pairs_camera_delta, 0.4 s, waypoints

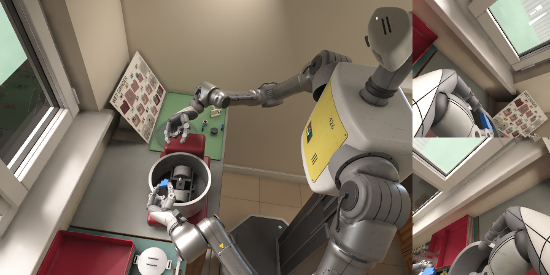R -115 12 1022, -7 92 -39, -93 9 37, 22, tips 14 24 134, 16 78 135, 7 47 79, -11 44 70. L -142 165 903, 5 -68 73, 94 -22 -27, 11, tips 15 -31 134, 16 -69 135, 7 -48 68, -11 -47 60. Base. Camera 1101, 8 -65 -76

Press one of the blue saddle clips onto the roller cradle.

R: position x=+41 y=-61 z=+131 rotation rx=+26.0 ry=-6.8 rz=-1.6 grip=-1 thumb thumb_x=+0 thumb_y=+0 thumb_z=+0 index index_x=+0 index_y=-1 index_z=+0 middle middle_x=+0 middle_y=+0 middle_z=+1 ring ring_x=+0 ring_y=-1 ring_z=+1 | L: position x=+18 y=-2 z=+32 rotation rx=-24.9 ry=-3.4 rz=+9.2 grip=-11 thumb thumb_x=+3 thumb_y=-30 thumb_z=-12 index index_x=+5 index_y=+29 index_z=-12 middle middle_x=+0 middle_y=+0 middle_z=+0 ring ring_x=+0 ring_y=+1 ring_z=+0 | base forward=+0 left=+0 turn_left=+0.0
